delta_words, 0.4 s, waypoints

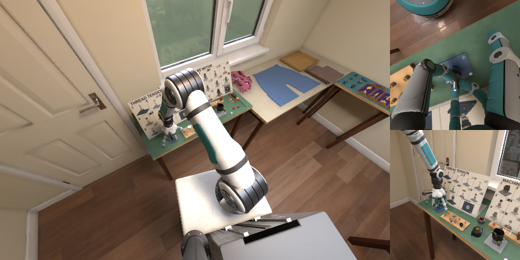R -168 868 516, 0 100 0, -68 0 73, 15, tips 0 -15 132, 93 -30 143, 10 13 132, -9 13 132, -93 -30 143. Camera 906, 0 84 55, 100 0 0

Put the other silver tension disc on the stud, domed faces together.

R up 2 open 2t500499500i500500501m501501500r500501500l500500500
